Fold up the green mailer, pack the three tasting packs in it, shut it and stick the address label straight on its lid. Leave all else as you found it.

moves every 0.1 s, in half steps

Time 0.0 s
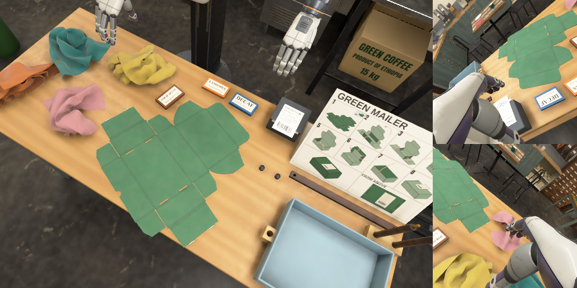C564 R437660424500600500451500413096t515488623i521606624m504606625r487607622l472604602e383615497 L563659403500600500549500587096t515512623i521394624m504394625r487393622l472396602e616640488

hold
R500494500 L500494500
R500480500e500482500 L500480500e500482500
R500464500e500464500 L500466500e500464500
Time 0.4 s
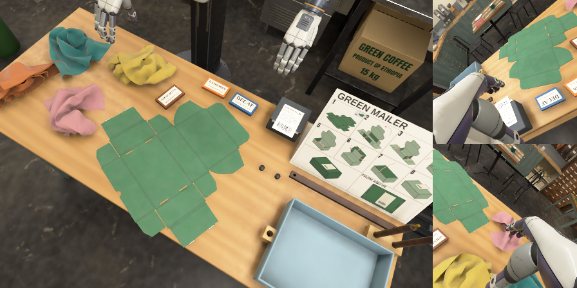C564 R437657424500600500451500413096t515488623i521606624m504606625r487607622l472604602e383613497 L563656403500600500549500587096t515512623i521394624m504394625r487393622l472396602e616639488

R500460500e499456498 L500460500e501454502
R500468500e499466498 L501468502e501462502
R500484500e500482500 L500482500e501480502
hold
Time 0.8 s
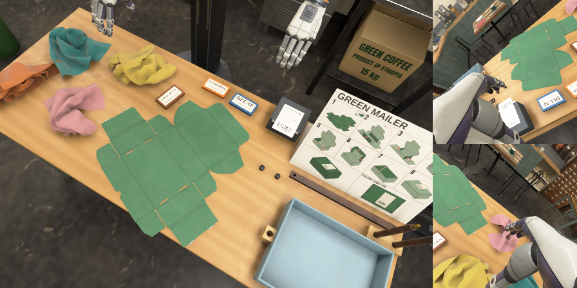C564 R437652424500600500451500413096t515488623i521606624m504606625r487607622l472604602e383606497 L563650403500600500549500587096t515512623i521394624m504394625r487393622l472396602e616632488

hold
hold
hold
hold
Lt511493502i500495498m500498500
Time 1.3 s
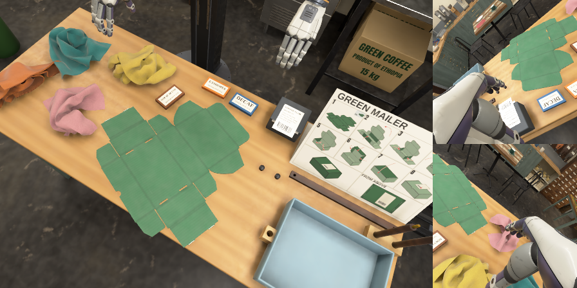C564 R437651424500600500451500413096t515488623i521606624m504606625r487607622l472604602e383606497 L563650403500600500549500587096t515512623i521394624m504394625r487393622l472396602e616632488

Lt543468499i502485493m500490498r500495498l499499499
Lt559437483i504470481m500476494r498486495l496494496
Lt544415463i505471479m500462483r496472485l492487490
Lt500414453i504477479m500466480r496470481l491485487
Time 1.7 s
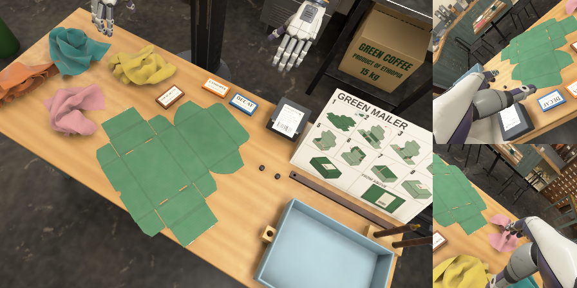C564 R437651424500600500451500413096t515488623i521606624m504606625r487607622l472604602e383606497 L563650403500600500549500587061t581438599i526363605m504361614r485371612l466388597e616632488

Lt483445468i502490489m501484488r497480484l492488488
Lt483477487i501497496m501492492r499493494l495493492
Lt492496499i498505505m500500501r499499498
Lt495509507i492531522m499528517r500517512l499501500
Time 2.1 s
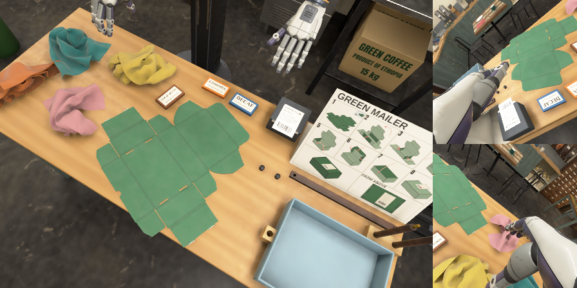C564 R437651424500600500451500413096t515488623i521606624m504606625r487607622l472604602e383606497 L563650403500600500549500587028t560400577i525364605m504350606r483360603l461381590e616632488

Lt490523512i491564526m499582514r503564516l504531514
Lt480537510i494573517m502600475r507595486l512569503
Lt469544498i498555503m503571453r507577452l515574472
Lt475533493r505535452l510546457
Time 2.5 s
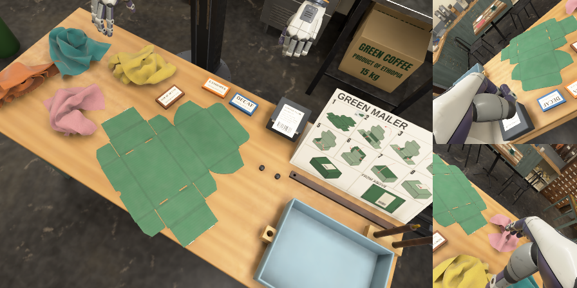C564 R437651424500600500451500413096t515488623i521606624m504606625r487607622l472604602e383606497 L563650403500600500549500587000t534442586i517442627m506455585r490459582l473458582e616632488

Lt484518494i500509498l506512468
Lt493507498i500504499m500501494r500501493
Lt498503499m500500496r500499495l501499496
L499500498t498502499i500503499
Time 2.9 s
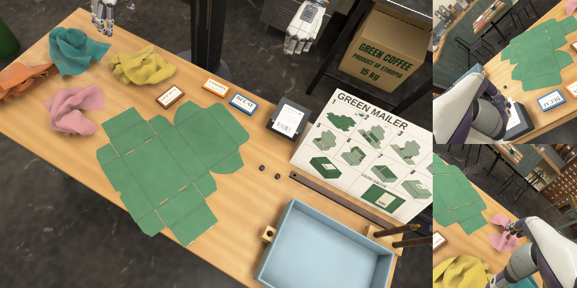C564 R437651424500600500451500413096t515488623i521606624m504606625r487607622l472604602e383606497 L563650403500600500549500587000t523454582i517448626m506457575r490460567l477461561e616632488

L496500489498500501500t498502498i500503499
L490498476496502500500t498501499i500503499
L483498461493504500500
L478496448491504501500
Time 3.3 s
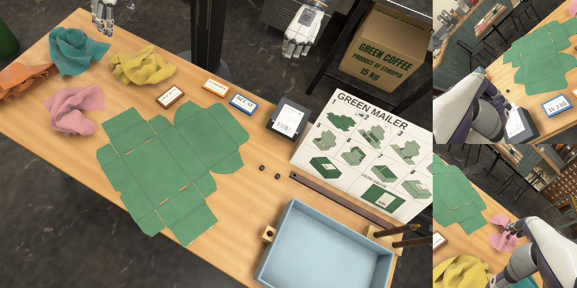C564 R437651424500600500451500413096t515488623i521606624m504606625r487607622l472604602e383606497 L561650397500600496551503586000t521456580i517452625m506457574r490459566l478461560e615632484

L471496436489504502500i500501500
L463498424488504503500
L454500416486506504500
L444504408484506505500
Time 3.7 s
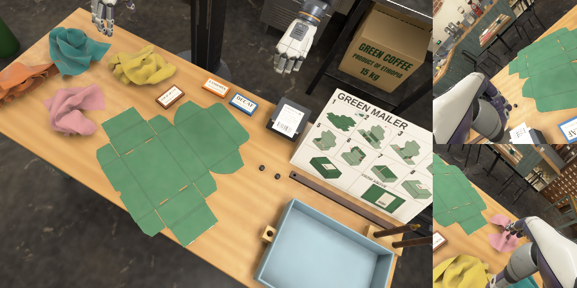C564 R437651424500600500451500413096t515488623i521606624m504606625r487607622l472604602e383606497 L552649380497599488554512583000t521456580i517453624m506457574r490459566l478461560e612635470

L434510402484506505500
L426514400484506508500
L414520400484506508500
L408528402485506509500
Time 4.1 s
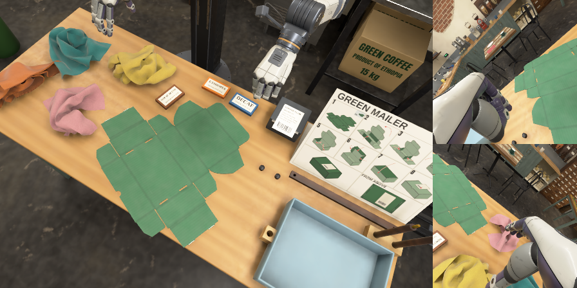C564 R437651424500600500451500413096t515488623i521606624m504606625r487607622l472604602e383606497 L535653359491597478557523579000t521456580i517453624m506457574r490459566l478461560e602641451

L398538405486506511500e430548416
L393548413487506510500e426554423
L390556422490504511500e418562430
L386560431490504511500e413562438
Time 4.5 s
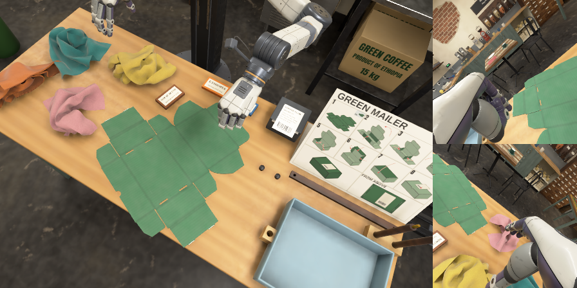C564 R437651424500600500451500413096t515488623i521606624m504606625r487607622l472604602e383606497 L515661343483595472558532575000t521456580i517453624m506457574r490459566l478461560e586652434

L386568443492504510500e414562451
L388572453494502509500e413560461
L391574463496502509500e414558470
L396576474498502508500e417556478
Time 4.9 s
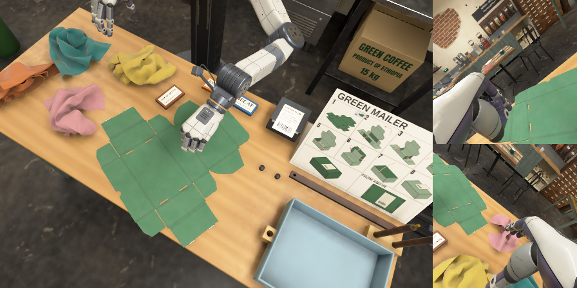C564 R437651424500600500451500413096t515488623i521606624m504606625r487607622l472604602e383606497 L491676333476592470557539572000t521456580i517453624m506457574r490459566l478461560e567664425

R500500500 L405572485497502507500e424554487
L411568493499502505500e430550493
L422562498500502504500e438542498
L434554503500502504500e447536502
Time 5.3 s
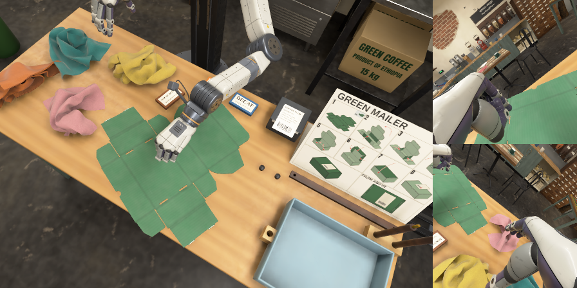C564 R437651424500600500451500413096t515488623i521606624m504606625r487607622l472604602e383606497 L470692331471591470557541571000t521456580i517453624m506457574r490459566l478461560e552675423

L447544504500502504500
L459534506
L474520504
L488510503
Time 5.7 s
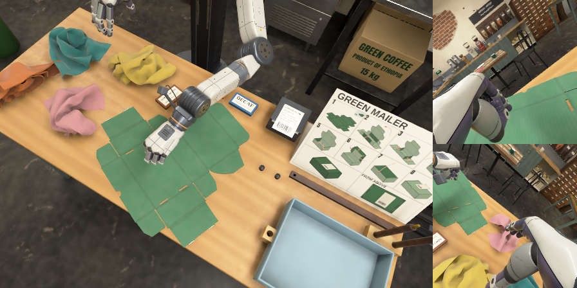C564 R437651424500600500451500413096t515488623i521606624m504606625r487607622l472604602e383606497 L463698332470591471557542571000t521456580i517453624m506457574r490459566l478461560e545679423

hold
hold
hold
B500503501
B500513502
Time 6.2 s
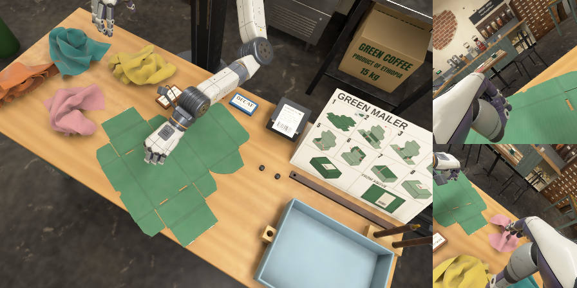C564 R438651424500600500451500413096t515488623i521606624m504606625r487607622l472604602e383606497 L463698332470591470557542571000t521456580i517453624m506457574r490459566l478461560e545679423

B500528504
B500543506
B500553508
B501559509
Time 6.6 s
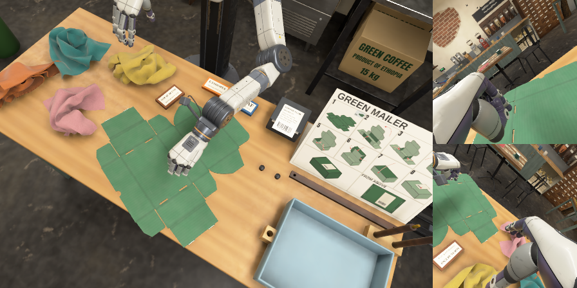C564 R457651413500600500453500412096t515488623i521606624m504606625r487607622l472604602e398606487 L484698322471591470555542572000t521456580i517453624m506457574r490459566l478461560e561679416

B501562509
B501560509
B502554508
B502544507
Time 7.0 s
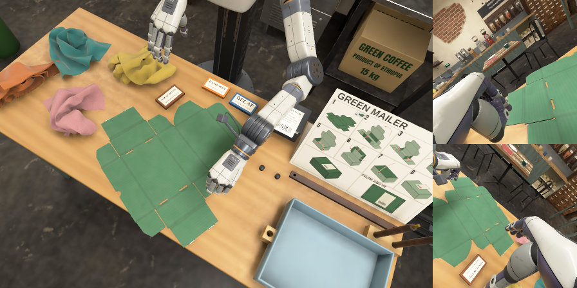C564 R479651401500600500455500411096t515488623i521606624m504606625r487607622l472604602e421606472 L508698310471591469554542573000t521456580i517453624m506457574r490459566l478461560e586679405

B501532505
B501517503
hold
hold
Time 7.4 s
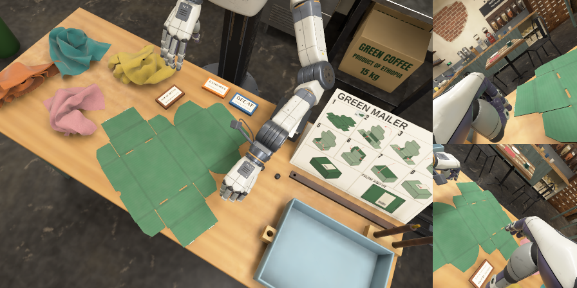C564 R488651396500600500456500410096t515488623i521606624m504606625r487607622l472604602e430606466 L518698305471591469553542574000t521456580i517453624m506457574r490459566l478461560e595679401

hold
hold
hold
hold
